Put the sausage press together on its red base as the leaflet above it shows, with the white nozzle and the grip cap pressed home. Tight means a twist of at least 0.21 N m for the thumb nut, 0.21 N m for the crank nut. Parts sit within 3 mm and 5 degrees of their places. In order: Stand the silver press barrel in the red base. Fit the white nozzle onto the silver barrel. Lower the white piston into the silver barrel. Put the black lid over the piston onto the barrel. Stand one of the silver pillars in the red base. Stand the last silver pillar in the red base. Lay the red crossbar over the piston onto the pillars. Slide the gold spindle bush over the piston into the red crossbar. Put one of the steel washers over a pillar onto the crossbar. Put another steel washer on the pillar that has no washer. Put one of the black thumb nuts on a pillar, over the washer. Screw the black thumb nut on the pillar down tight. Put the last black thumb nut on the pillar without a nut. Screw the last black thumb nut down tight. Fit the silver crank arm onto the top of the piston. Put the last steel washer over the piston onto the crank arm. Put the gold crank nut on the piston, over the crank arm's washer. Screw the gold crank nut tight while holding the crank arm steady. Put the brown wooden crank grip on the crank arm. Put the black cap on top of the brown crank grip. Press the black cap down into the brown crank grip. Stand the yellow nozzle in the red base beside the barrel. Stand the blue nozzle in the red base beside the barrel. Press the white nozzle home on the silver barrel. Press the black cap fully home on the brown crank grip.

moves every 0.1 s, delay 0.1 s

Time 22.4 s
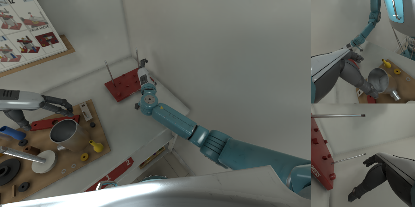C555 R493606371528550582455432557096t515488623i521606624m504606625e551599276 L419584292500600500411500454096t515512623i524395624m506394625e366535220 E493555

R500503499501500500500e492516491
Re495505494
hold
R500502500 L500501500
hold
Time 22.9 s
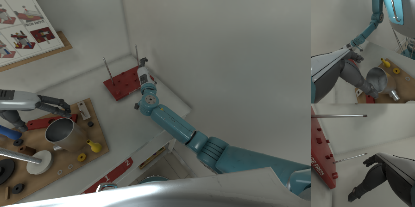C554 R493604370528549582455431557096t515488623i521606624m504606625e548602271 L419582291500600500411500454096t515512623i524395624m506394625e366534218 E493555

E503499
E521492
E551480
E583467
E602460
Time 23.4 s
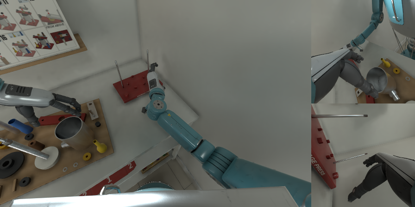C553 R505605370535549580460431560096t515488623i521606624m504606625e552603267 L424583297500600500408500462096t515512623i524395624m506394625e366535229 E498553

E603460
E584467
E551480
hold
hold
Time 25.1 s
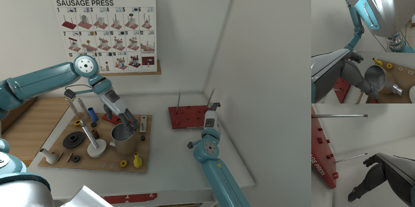C541 R573609348569549552494431572096t515488623i521606624m504606625e564607235 L467592324501600500417501556096t515512623i524395624m506394625e391553302 E527541

L500511501500530500500
L500510501500528500500
L499508501500521501500
L499505501500513501500
hold
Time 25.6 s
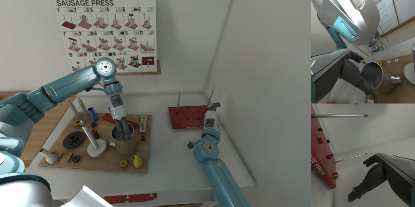C541 R573609348569549552495431572096t515488623i521606624m504606625e563607235 L467598325500600499454501589096t515512623i524395624m506394625e403563310 E527541

L500501500
L500500499500500500500
hold
L500502500
L500510500501500500500
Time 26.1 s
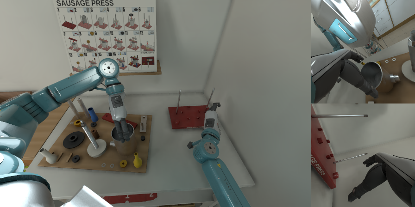C541 R573609348569549552494431572096t515488623i521606624m504606625e564607235 L467598325500600499459501591096t515512623i524395624m506394625e404564311 E527541

L500517499t500498501i500506501m500503500
L500518499t500492501i500511501m500508500
L500515500t500488501i500514501m500512500
L500509500t500487501i500510500m500512500
Lt500491503i500504501m500503500
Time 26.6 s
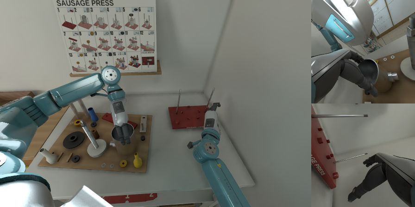C541 R573609348569549552494431572096t515488623i521606624m504606625e564607235 L467605324500600500459500591092t515509623i524403625m506401625e403566309 E527541

Lt501470504i499514502m500511500
Lt502451499i498525501m500521499
Lt503444496i498530500m500525498
L500501500t504445494i498532499m500527497
L500497499
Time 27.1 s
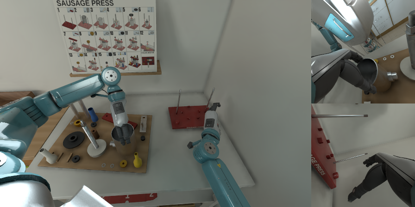C541 R573609348569549552494431572096t515488623i521606624m504606625e564607235 L467606325500600500459500591085t515503625i525403625m506403625e403566309 E527541

L500493499i497532499
L500488500
L500486500
L500488500
hold
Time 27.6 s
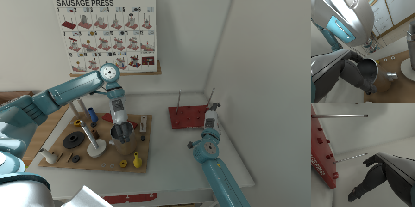C541 R573609348569549552494431572096t515488623i521606624m504606625e564607235 L467602324500600500459500591084t515502625i524403625m506403625e403565310 E527541

hold
hold
L507495501500497500500
L516490503500493500500
L528481506500487500500
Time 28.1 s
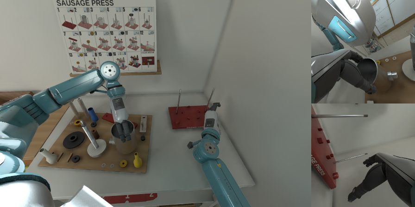C541 R573609348569549552494431572096t515488623i521606624m504606625e564607235 L468601325500600500458500591084t515502625i524403625m506403625e404565310 E527541

L537474509500482500500
L541469512500479500500
L543467515500478500500
L543469519500478500500
L542472523500478499500
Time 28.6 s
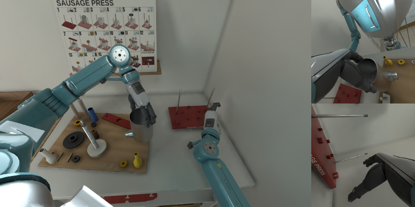C541 R573609348569549552494431572096t515488623i521606624m504606625e564607235 L489586331500600500428500570084t516502625i524403625m506403625e416565318 E527541

L542478526500477499500
L543484527500477500500
L544492526500477500500t503448494i497533499m500528497
L544498524501477500500
L543504522501476499500
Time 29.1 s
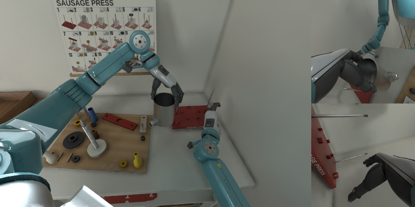C541 R573609348569549552495431572096t515488623i521606624m504606625e563607235 L512579345500600499406500534084t515502625i524403625m506403625e433561325 E527541

L542508522501476499500
L542511521501477499500
L542513521501477500500
L540514523501477500500
L537514525500477499500
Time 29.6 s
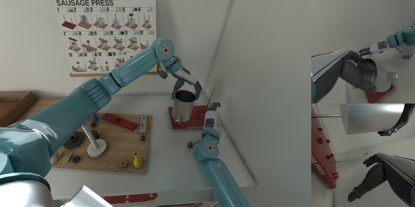C541 R573609348569549552495431572096t515488623i521606624m504606625e563607235 L534585357500600499400500492084t516502625i524403625m506403625e450561326 E527541

L534514529500477499500
L530514533501477500500
L525515532501479500500
L519517527501483500500
L510516517501490500500
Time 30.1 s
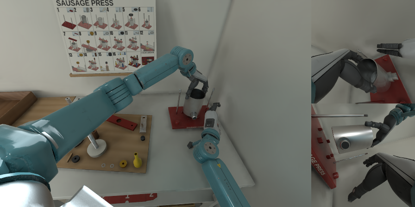C541 R573609348569549552495431572096t515488623i521606624m504606625e563607235 L550593373500600498412500453084t516502625i524403625m506403625e468559324 E527541

L503513508
L500508502501499499500
hold
hold
Lt502449494
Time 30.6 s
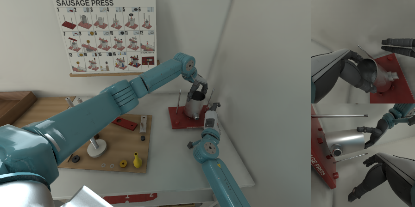C541 R573609348569549552494431572096t515488623i521606624m504606625e564607235 L552598376501600500415501448084t516502625i524403625m506403626e473559322 E527541

hold
L499500501500500501500
L498502503
L499505502501501501500
L499506500
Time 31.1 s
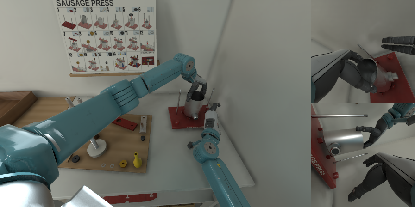C541 R573609348569549552494431572096t515488623i521606624m504606625e563607235 L551600377500600500415500448084t515503625i524403625m506404626e474559322 E527541

L500504499500500500500
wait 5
L500497500
hold
L500497499
hold
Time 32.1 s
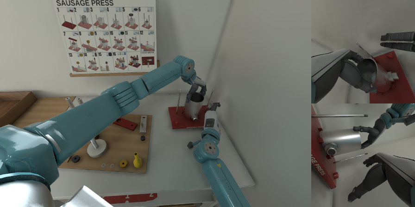C541 R573609348569549552494431572096t515488623i521606624m504606625e564607235 L552602377500600500415500448084t516503625i524403625m506404626e474560322 E527541

hold
L499500500
L500503500t500461498i498526500m501521498
L500503500t500487501i499509501m500507500
Lt500501500i500499500m500499500
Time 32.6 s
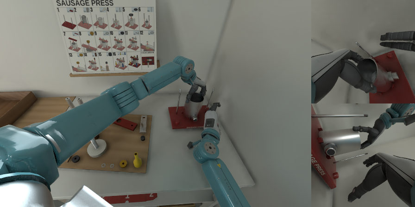C541 R573609348569549552494431572096t515488623i521606624m504606625e564607235 L552602377500600500415500448084t515503625i524404625m506404626e474561322 E527541

Li500498500m500498500
Lt501500501i500497500m500498500
Lt500500501i500497500m500497500
Lt500503499i500495500m500494500
Lt500504499i500494499m500493500
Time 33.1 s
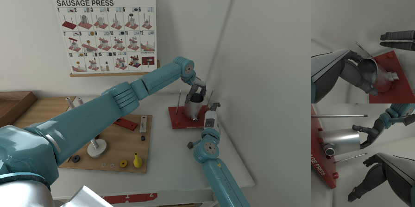C541 R573609348569549552494431572096t515488623i521606624m504606625e564607235 L552602377500600500415500448093t515508624i524399625m506401626e474561322 E527541

L500501500t500505499
hold
Lt500501500
L499501500
hold
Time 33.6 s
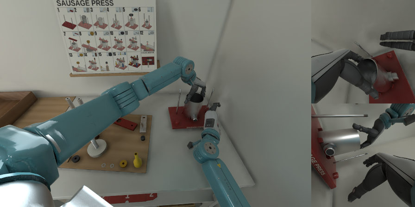C541 R573609348569549552494431572096t515488623i521606624m504606625e564607235 L552603377500600500415500448096t515512623i524396625m506394626e474561322 E527541

hold
L500501500
Li499498499
Li499497499
hold
Le501504499
Li500499500e504507496
Le506509494
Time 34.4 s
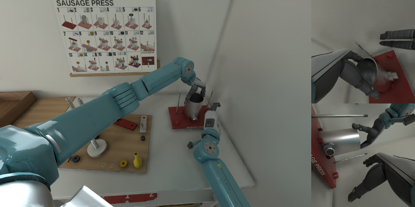C541 R573609348569549552494431572096t515488623i521606624m504606625e564607235 L551603377500600500415500448096t515512623i523394624m506394626e474561322 E527541

Li501501500e506508494
hold
hold
hold
hold
L500492500
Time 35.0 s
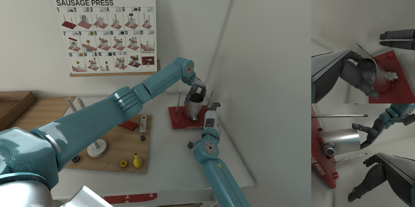C541 R573609348569549552494431572096t515488623i521606624m504606625e564607235 L551603377500600500415500448096t515512623i524395624m506394626e476564320 E527541

L499483500
L497475500
L492471499499499499500t500493501i500507501m500502499
L482466497498498498500t500487501i500513501m500508499
L471462496498498498500t500484501i500515501m500512500
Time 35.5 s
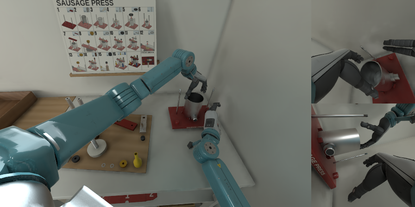C541 R573609348569549552494431572096t515488623i521606624m504606625e563607235 L550593377501600500415500448096t515511623i524396624m506395625e474561321 E527541

L463461494497497498500t500487500i500513500m501513500
L460462493497497497500t500487500i500513500m501513500
L458464493497497497500t500487500i500512500m500512500
L456467492496496497500t500493500i500505500m500512500
L454470491496496497500t500495500i500504500m500505500
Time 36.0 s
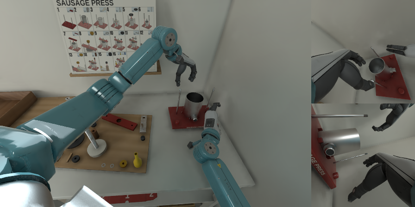C541 R573609348569549552494431572096t515488623i521606624m504606625e564607235 L531573373506600496418503443059t515490624i524418625m507413625e458561326 E527541

L452473490496496497500t500497500i500502500m500505500
L450477489496496497500m500501500
L449483487496496497500t501485498i499508499m500508499
L448489484495497496500t500499500i500501500m500501500
L447494482495496496500t500489498i499506499m500506499
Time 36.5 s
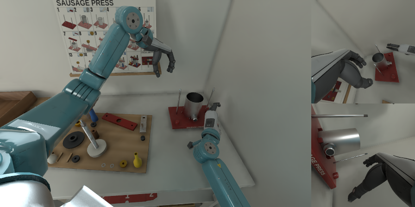C541 R573609348569549552494431572096t515488623i521606624m504606625e564607235 L506560367513599491423504437045t516482624i524423625m507422625e439562326 E527541

L447500480496496497500t499507501i500497501m500498501e449506484
L449505478496496497500e443503478
L450509476495496496500
L451512475495496496500m500499500
L452515475496496497500
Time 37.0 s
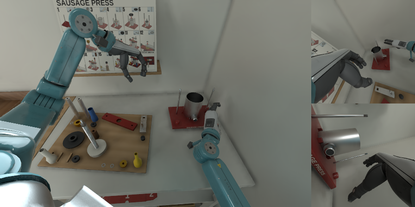C541 R573609348569549552494431572096t515488623i521606624m504606625e564607235 L479560355521597486428505431045t515483624i524424626m507423625e412566315 E527541

L453516474496497497500e462516459
L454518474496497496500e477526460
L454519474495496496500
L453521474495496497500e487528457
L453522473496496497500e484520452
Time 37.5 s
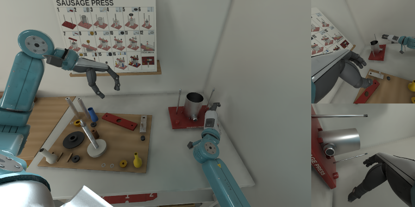C541 R573609348569549552494431572096t515488623i521606624m504606625e564607235 L455568341529594482434506426046t515484625i524423626m507423625e395577294 E527541

L454522473496496497500e482513448
L454523474495496497500e484508447
L454524476495496496500e487505448
L454524476496495496500e491503450
L454525477496495496500e494501453
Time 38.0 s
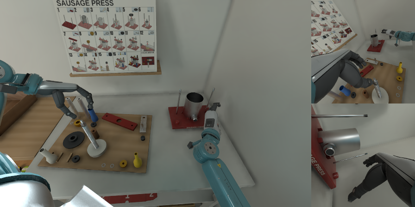C541 R573609348569549552494431572096t515488623i521606624m504606625e564607235 L431580327536590478440505420046t515484625i524423626m507423625e388585267 E527541

L454526479495495496500e495496457
L454527481495495496500e497494465
L454529483495495496500e496491470
L455532485496495497500e497493478
L457534488496496497500
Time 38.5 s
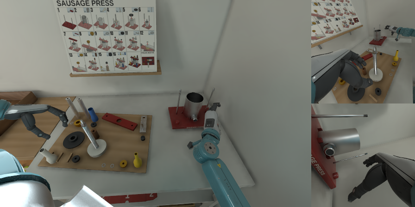C541 R573609348569549552494431572096t515488623i521606624m504606625e564607235 L410592317545586475447504415046t515484625i524423626m507423625e386583246 E527541

L460535491496496497500
L464534494496496497500
L473527496497497498500
L483518498
L492509499499499500500
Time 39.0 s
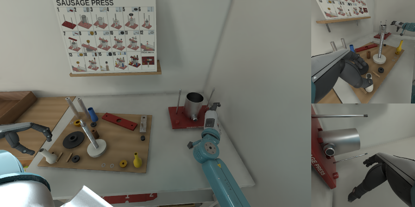C541 R573609348569549552494431572096t515488623i521606624m504606625e564607235 L388610311554580473454501411046t515484625i524423626m507423625e386583244 E527541

hold
hold
hold
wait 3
L501500501
hold
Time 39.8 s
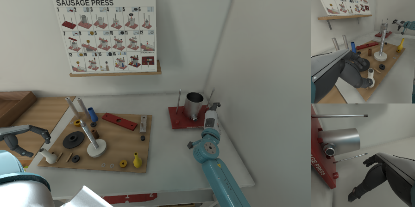C541 R573609348569549552494431572096t515488623i521606624m504606625e564607235 L385613310554580473455500411046t515484625i524423626m507423625e385582245 E527541

hold
hold
R497496506498497499500e507495506 L501505499
R494492513496494498500e514490512 L502512497
R491485524492489497500e515485521 L504520496
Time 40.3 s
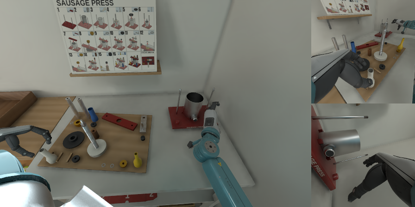C541 R572608349568550553492432573096t515488623i521606624m504606625e565607236 L386614310554580473455500411046t515484625i524423626m507423625e386583245 E527541

R486479534489485496500e513479528 L505525496
R482475541488482495500e517469536 L505527497
R481475543487481494500e520459541 L505526497t500496500i500504500m500503500
R480476543487481494500e520449542 L504522498t500491500i500510500m500508500
R478478541486479494500e517438542 L503516499t500487500i500513500m500512500
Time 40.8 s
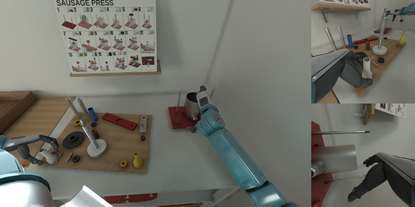C541 R564598367558555560467448579096t515488623i521606624m504606625e573593252 L388626309554580473455500411045t515483625i524424626m507423625e389587244 E527541

R479483534485479494500e513434536 L502509499t500488500i500513500m500512500
R482488525485479494500e506437529 Lt500495500i500503499
R486493514486480494500e502449520 Lt501486496i499508497m499504498
R490497505487481495500 Lt503472490i498514495m499510495
R493499497486482495500 Lt504461483i497519493m499515492
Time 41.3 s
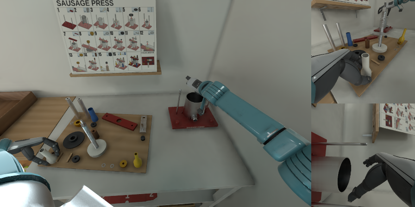C541 R553591383542565564431477569096t515488623i521606624m504606625e577562269 L389630309554580473455500411028t515476625i524434626m507433626e390589244 E527541

R496499491485481495500 Lt504464484
R498500487486481495500 L500499500t504463484i496522492m499518492
R500504486489483496500 L500494500
R500507488492488497500e503496500 L500490500
R501512493495494498500 L499488500
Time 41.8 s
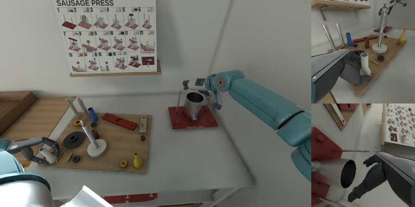C541 R551592377529575559411498546096t515488623i521606624m504606625e579551271 L389629308554580473455500411026t515473624i523433626m506432625e390588243 E527541

R501512498 L500489500
R499508499 L500494500
hold
hold
hold
R500507500 L507495496501501501500t506458480i498525490m499521491
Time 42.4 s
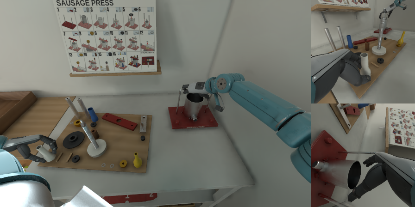C541 R551596376528577558410500543096t515488623i521606624m504606625e578552271 L389625308554580473455500411026t515473624i523433626m506432625e389587243 E527541

R500515500t500502501i500498501m500497500 L515489490t506455477i497527489m499523490
R500518500t500505501i500495501m500495500 L525482484502501501500t506454476i496528489
R499517500t500504501m500495500 L532476480503501501500t507453475m499523489
R499510500t500506501i500494501m500495500 L538471479503502502500
Rt500506500i500500501m500495500 L542467480503502502500
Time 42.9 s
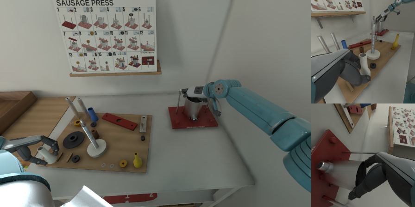C541 R551602376528577558410500543095t515492624i521601625m504602625e576556271 L399618302552582475454502411025t515474624i517433625m505434625e393589233 E527541

Rt500501500m500495500 L544465484504503501500t504453475i503529488m500521490
Rm500495500 L544464490505503501500
Rt500510502i500492502m500497501 L544464498505503502500
Rt501533501i499479503m500490500 L544465507505503503500t503454475i494526489
Rt502552495i499466501m500483499 L543470519506504503500t505456477i492523490m502521490
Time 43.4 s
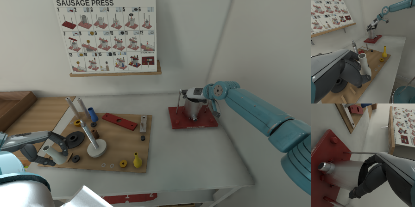C541 R551603376528577558410500543090t515494624i521601626m504598625e576556271 L422600296546586479449506414023t514473624i528436625m503434625e398589223 E527541

Rt503556492i499464500m500480499 L541476529507505504500t507458480i494523491
Rm500479498 L538485537508505504500t509458480i498526490
L536494542509505505500
R500501501 L536502544511506506500t510460481i493522491m499522490
L537508544512506506500t511462483i492521492
